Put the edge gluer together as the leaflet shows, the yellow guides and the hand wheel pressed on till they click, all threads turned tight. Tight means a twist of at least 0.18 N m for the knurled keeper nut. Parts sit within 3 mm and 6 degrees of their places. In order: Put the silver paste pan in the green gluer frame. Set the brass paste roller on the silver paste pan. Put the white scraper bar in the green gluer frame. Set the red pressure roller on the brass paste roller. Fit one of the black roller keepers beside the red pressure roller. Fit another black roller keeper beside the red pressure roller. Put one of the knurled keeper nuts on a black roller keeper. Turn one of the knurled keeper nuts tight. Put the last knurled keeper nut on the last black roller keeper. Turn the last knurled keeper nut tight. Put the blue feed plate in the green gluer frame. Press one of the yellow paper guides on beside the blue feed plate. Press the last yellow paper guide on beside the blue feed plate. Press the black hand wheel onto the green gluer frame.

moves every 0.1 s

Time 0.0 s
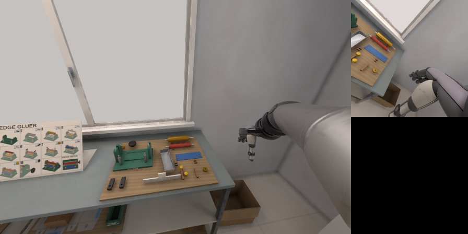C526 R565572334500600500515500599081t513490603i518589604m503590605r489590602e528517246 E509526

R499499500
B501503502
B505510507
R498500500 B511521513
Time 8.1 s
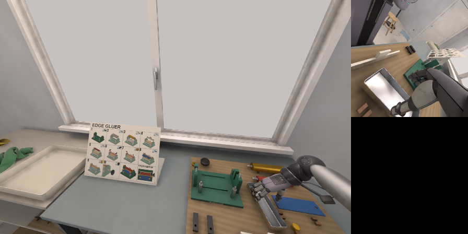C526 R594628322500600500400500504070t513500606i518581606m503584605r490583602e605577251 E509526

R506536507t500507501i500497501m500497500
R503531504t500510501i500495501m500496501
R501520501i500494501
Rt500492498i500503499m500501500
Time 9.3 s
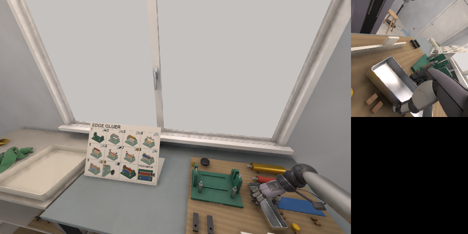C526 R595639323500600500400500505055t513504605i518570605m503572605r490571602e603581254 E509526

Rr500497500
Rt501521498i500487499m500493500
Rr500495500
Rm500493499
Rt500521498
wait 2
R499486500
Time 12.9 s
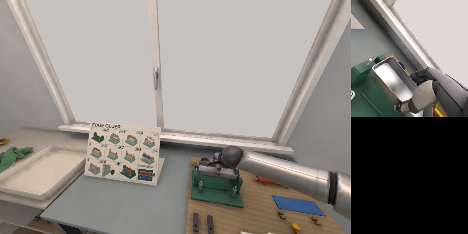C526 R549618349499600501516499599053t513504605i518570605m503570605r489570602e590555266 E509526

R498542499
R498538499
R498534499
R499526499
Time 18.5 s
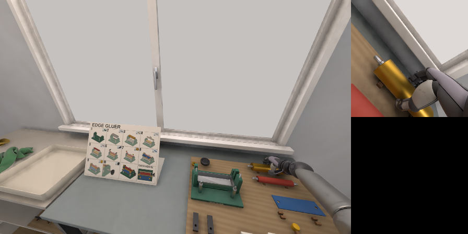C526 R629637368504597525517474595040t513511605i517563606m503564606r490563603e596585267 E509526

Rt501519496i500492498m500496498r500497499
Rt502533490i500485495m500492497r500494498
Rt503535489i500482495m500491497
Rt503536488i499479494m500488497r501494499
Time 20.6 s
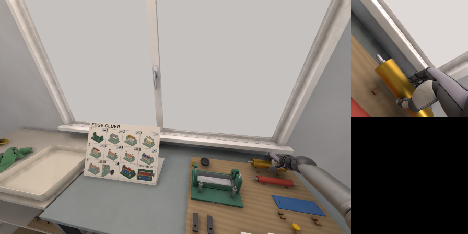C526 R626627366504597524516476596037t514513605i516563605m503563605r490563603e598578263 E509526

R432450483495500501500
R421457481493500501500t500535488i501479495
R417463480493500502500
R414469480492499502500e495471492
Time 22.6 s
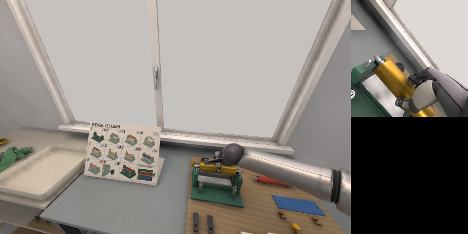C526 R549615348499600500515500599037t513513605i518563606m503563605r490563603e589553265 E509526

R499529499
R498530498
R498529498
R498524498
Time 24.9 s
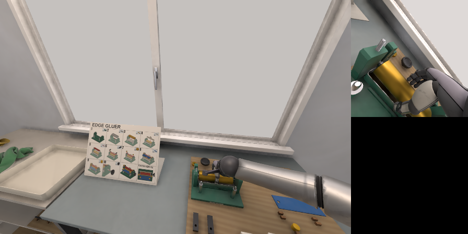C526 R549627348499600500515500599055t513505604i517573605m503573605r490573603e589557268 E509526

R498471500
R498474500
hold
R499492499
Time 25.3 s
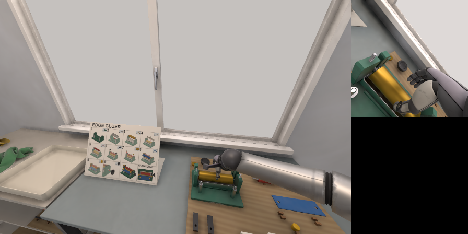C526 R549619348499600500515500599054t513506604i517573605m503573605r490573603e589554266 E509526

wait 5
R499500500
hold
hold
Ri500501500
Rt500496501i501505501m500503500r500495499
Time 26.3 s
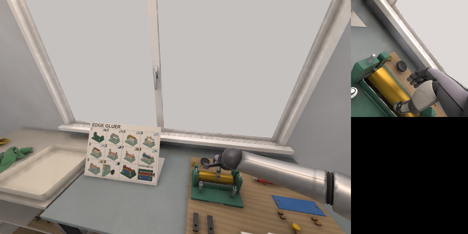C526 R549619348499600500515500599054t513506604i517573605m503573605r490573603e589554266 E509526

Rt500491501i501509501m501508501r500476490
Rt500487499i502513499m502513500r501462470
Rt500488498i502511498m502514499r502469458
Rr502486465
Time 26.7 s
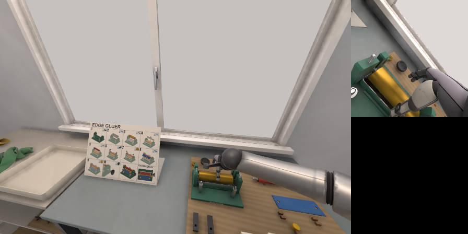C526 R549619348499600500515500599080t512493604i519586605m505585606r491536574e589554266 E509526

Rr501498482
Rr500500494
hold
R502492495t500508501i500488501m500491500
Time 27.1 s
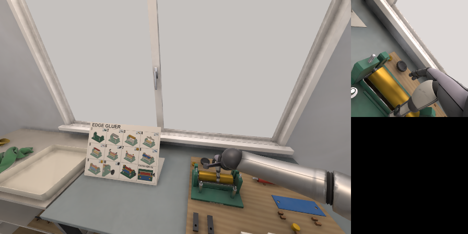C526 R549619348499600500515500599081t512489603i520589604m505590605r492534556e589554266 E509526

R507479487500501501500t500512501i500485501m500487500
R517469471500501504500t500514501i500486501m500487501
R529465452501501506500t500512500i500488500m500488500e538509442
R539470436501501508500t500512500i500488500m500488500
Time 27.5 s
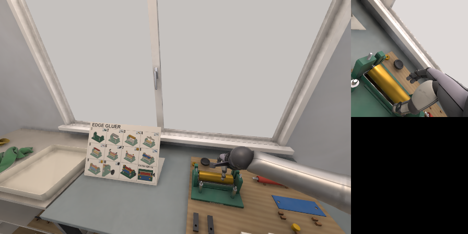C526 R553611341496600500516500599056t513504605i520572606m505575605r492534556e595553257 E509526

R545478427502501509500t500513500i500489500m500488500
R547488423502501510500t500512500i500493500m500488500
R546497422502500511500t500510500i500494500m500495500
R544510423501500510500t500503500m500495500
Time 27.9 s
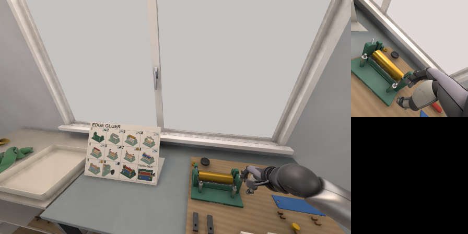C526 R568606318485599503518499598030t512518605i520560606m505561605r492534556e609571229 E509526

R542523427501500510500i500499500m500499500e488616423
R536535439500500508500t501506499i499495499m500495499r500500499
R526541456500500505500t500502500i500499500m500498500
R515536473t500507498i500496499m500496499
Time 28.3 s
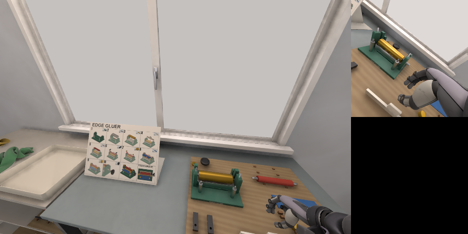C526 R580614298475597505517499599022t513522604i519556605m505557605r492534555e604604207 E509526

R507524487t500499500i500502500m500501500
R502512495499500500500m500501500r500500501
hold
hold
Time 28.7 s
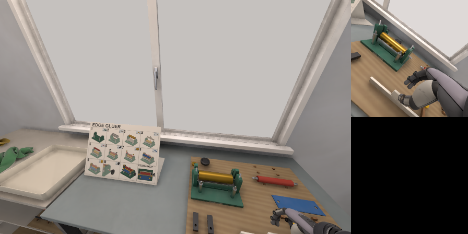C526 R582620294475597505517500599023t513522604i519558605m505558605r492534556e600609202 E509526

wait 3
R500499501
R500499502
hold
hold
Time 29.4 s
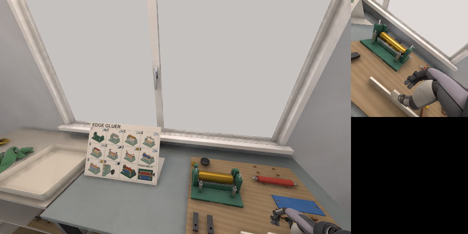C526 R582620295474597504517500599024t513521604i519558605m505558605r492534556e601609202 E509526

hold
hold
R499511500
R500522500
R500530500
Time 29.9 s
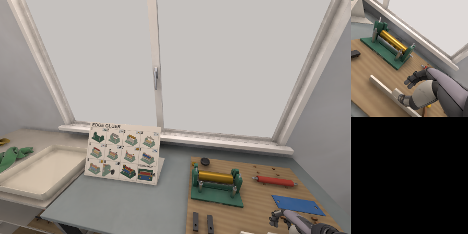C526 R582624295474597504517500598024t513521604i519558605m505558605r492534556e600610201 E509526

R500529500e491510491
R500521500
hold
hold
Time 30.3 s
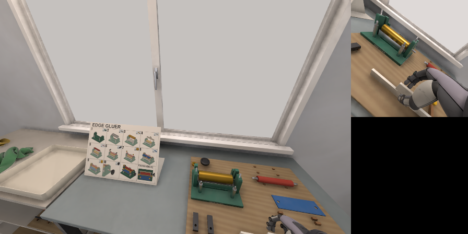C526 R582631295474597504517500599024t513521604i519558605m505558605r492534556e598612199 E509526

Rt500504500i500497500m500497500
Ri500496500m500496500
Rt500504500i500496500m500496500
Rt500503500i500496500m500496500
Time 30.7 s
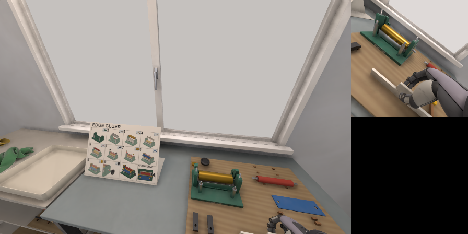C526 R582631295474597504517500599016t513525604i519554605m505554605r492534556e598613199 E509526

Rt500503500i500496500m500496500
Rt500503500i500496500m500496500
Rt500503500i500496500m500496500
Rt500504500i500495500m500496500
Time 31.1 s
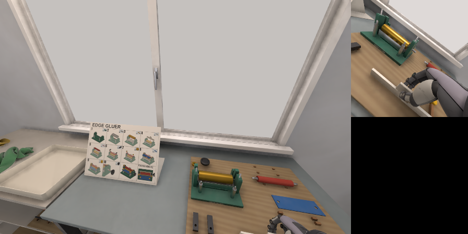C526 R582631295474597504517500599007t513529604i520549605m505549605r492534556e598613199 E509526

Ri500495500m500495500
Rt499504500i500495500m500495500
Rt499500500i500497500m500499500
Rt501514495i499494497m500495497r500500498
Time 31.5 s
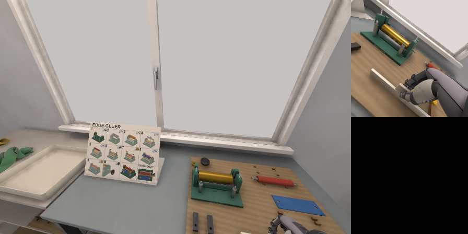C526 R582631295474597504517500599003t513529605i520545606m505546606r492534556e598612199 E509526

R499500501t503527487i497489494m499489493
Rt505535479i496484491m499485490r500500497
Rt505533480
Ri497482491m499484490r500500498
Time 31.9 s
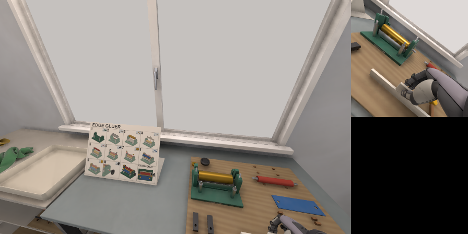C526 R582631295474597504517500599000t513533603i520545605m504545605r492534553e598612199 E509526

Rt505532481r500500498
Ri496482491r500500498
hold
Rr500500498
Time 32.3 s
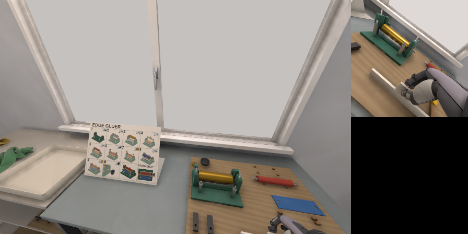C526 R582631295474597504517500599000t513533603i519546605m505545605r492534551e598612199 E509526

hold
R499493500
R499482500r500501498
R496468505
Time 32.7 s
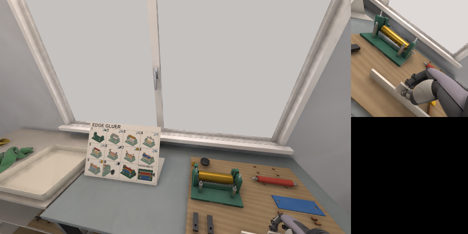C526 R582628295474597504517500598000t513533603i520546605m505545605r492534548e598612199 E509526

R492456514501499500500
R485450529
R478449543502499500500r500501499
R471451555502500500500
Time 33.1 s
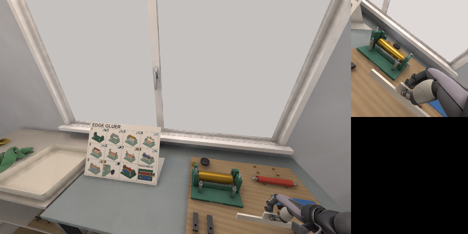C526 R578613304474597505516499599000t513533603i520546605m505545605r492535547e606601209 E509526

R467456562503500500500
R465460566504500499500
R464465569
R462471571504500500500
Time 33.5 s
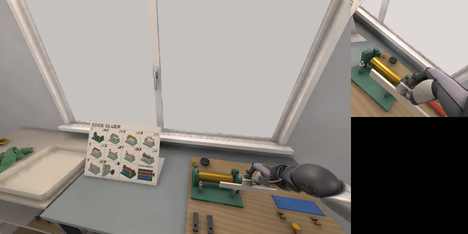C526 R567601325475597508516496599000t513533603i520546605m505545605r492536547e609571228 E509526

R461477573504500500500
R461487573505499500500
R462498571
R468511559504499500500
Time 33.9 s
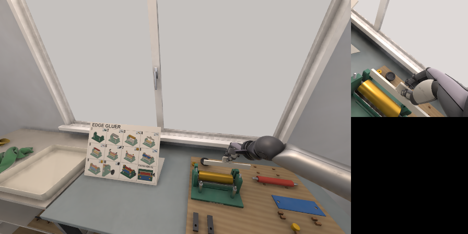C526 R556597347475596511515492599000t513533603i520546605m505545605r492536547e598552249 E509526

R476523542e478499541
R486525524
R494518511
hold
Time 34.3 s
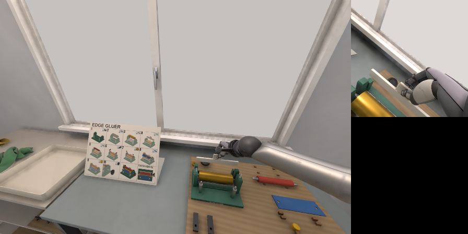C526 R551603356475596513515491598000t513533603i520546605m505545605r492536547e592552260 E509526

hold
hold
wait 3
R500499498
hold
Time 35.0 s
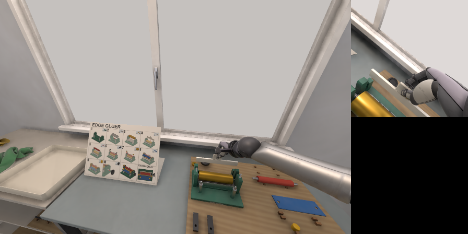C526 R551604356475596513515490598000t513533603i520546605m505545605r492536547e592552261 E509526

hold
hold
hold
R497506497500501499500
R496513495500501498500
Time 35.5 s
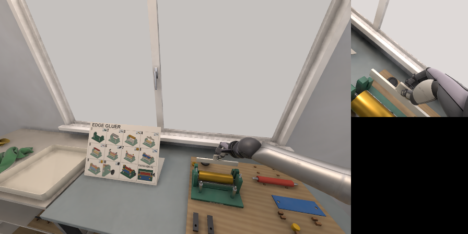C526 R551605356476596513516490598000t513533603i520546605m505545605r492536547e592552260 E509526

R496520494500501497500
R497521496
R497519498
R497515499
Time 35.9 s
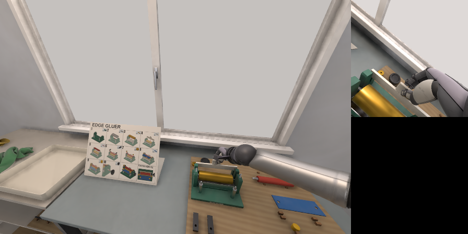C526 R550611355478597514516490598000t513533603i520546605m505545605r492536547e592553261 E509526

R497514500500500501500
R499514499501500502500
R501517499501500503500
R502517499501500503500
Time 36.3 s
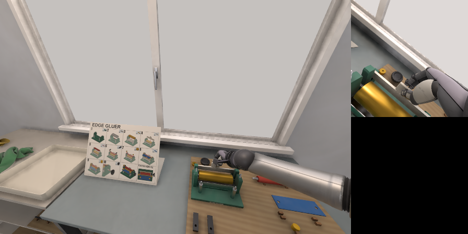C526 R550616355476596514516490598000t513533603i520546605m505545605r492536547e592554262 E509526

R501513500
hold
R499502500
hold
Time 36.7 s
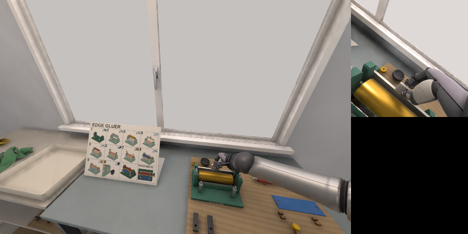C526 R551619355474596514516490598000t513533603i520546605m505545605r492536547e593556263 E509526

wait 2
Rt502517493i498490496m499492496
Rt499500500i500499500m500499500
R499498499t500499500i500501500m500501500
Rt500498500i500503500m500503500
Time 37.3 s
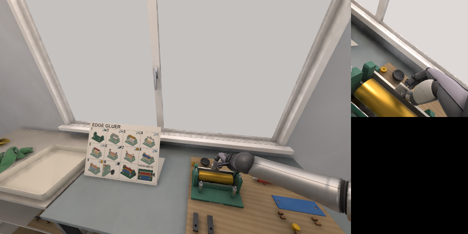C526 R550619355474596514516490598004t513531604i520547606m505547605r492536547e593556263 E509526

Rt500498499i500504499m500504499
Rt500493500i500508500m500508500r500499502
R499499500r500499504
Rr500498505
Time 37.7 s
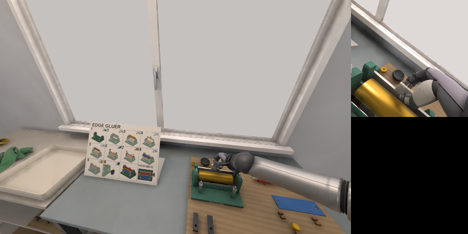C526 R551619355474596514516490598017t513525604i520555605m505554605r492535550e593556263 E509526

Rr500499505
Rr500499504
R499493499r500500503
R499481499
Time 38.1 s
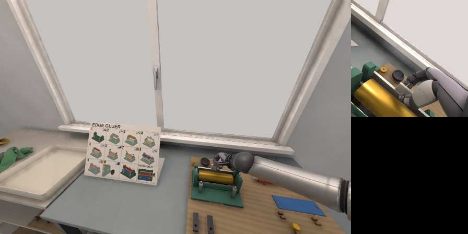C526 R550618355474596514516490598019t513524604i520556606m505555605r492534555e593556263 E509526

R505471499500500499500e503494491
R516468498499500497500e505495488
R535474497497501493500t500491500i500508500m500509500e509498484
R554484495496501489500t500487500i500513500m500513500e511502483
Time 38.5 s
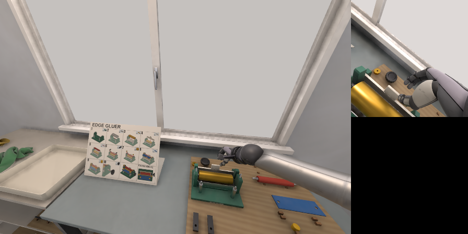C526 R557609354479597513516490598028t513519604i520560606m505560605r492534555e594554259 E509526

R569495494495501486500e513506483
R576504493494501485500t500493500m500506500e513510485
R579511493494502484500
R579516493494502484500
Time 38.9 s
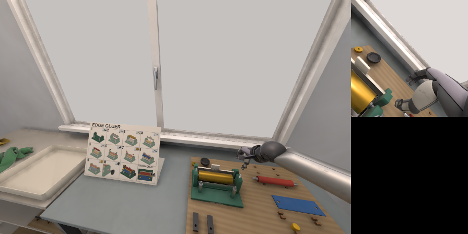C526 R582611352494600507516494598045t513510604i520568606m505568605r492534555e598556254 E509526

R579520494494502484500
R578523494494502484500
R578526494494502485500e505516502
R576528494494501485500e504518505
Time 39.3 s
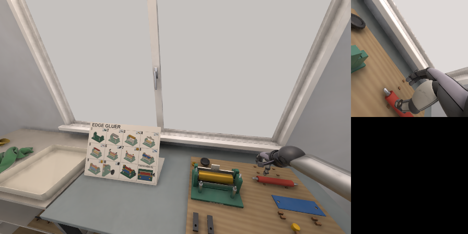C526 R608618350511599501518497598046t513510604i520568606m505568605r492534555e600560253 E509526

R567530494495501486500
R553529495496501489500
R534523496497501492500
R518513498
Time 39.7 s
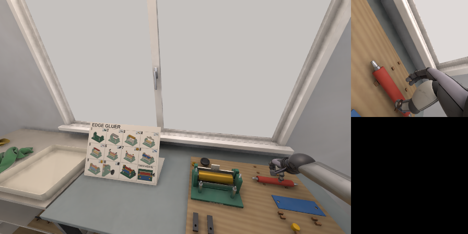C526 R625627349522597496518500598046t513510604i520568606m505568605r492534555e600565256 E509526

hold
hold
hold
hold
R499511500500499500500
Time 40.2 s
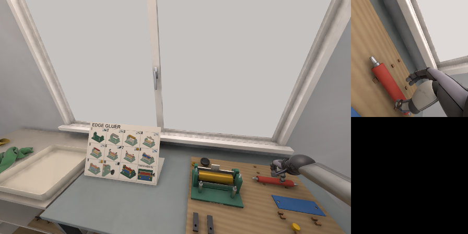C526 R626628349524597495519500598046t513510604i520568606m505568605r492534555e600566256 E509526

R499522501
R499530501
R499528501501499500500
R499520500
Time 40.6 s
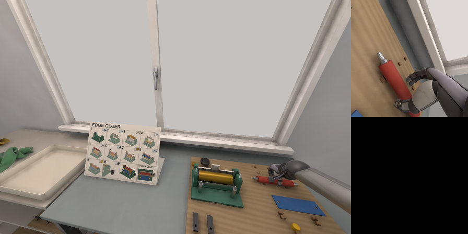C526 R626637349523597496517500598046t513510604i520568606m505568605r492534555e600568258 E509526

hold
hold
Rt500505500i500496500m500496500
Rt500513500i500488500m500488500
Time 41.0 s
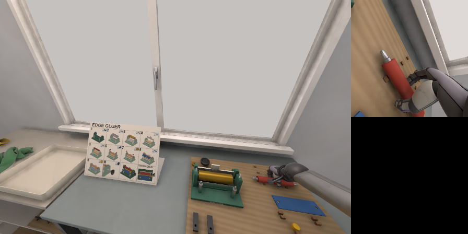C526 R626639349524597497517499599041t513512604i520566606m505566605r492534555e600569259 E509526

Ri500488500m500488500
Rt500511500i500487500m500488500
Rt500502500i500498499m500499499
Rt501508498i499496498m500496498
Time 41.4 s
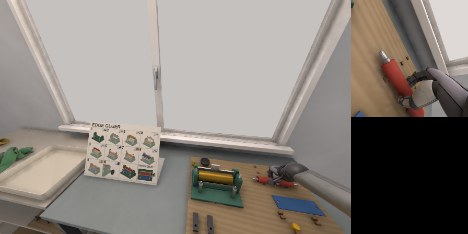C526 R626639349523597497517499599027t513518605i520557606m506558606r492534555e600569259 E509526

Rt502519494i499492497m499493496r500500498
Rt502526491i498488496m499489495
Rt502524492m499489496r500500497
Rt502524492i498486497m500487496
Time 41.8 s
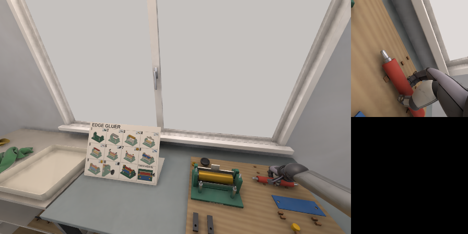C526 R626639349523597496517500599024t513521604i519557605m505557605r492534552e600569259 E509526

Rr500500498
Ri499486496r500500498
hold
Rt502525491m499488495r500500498
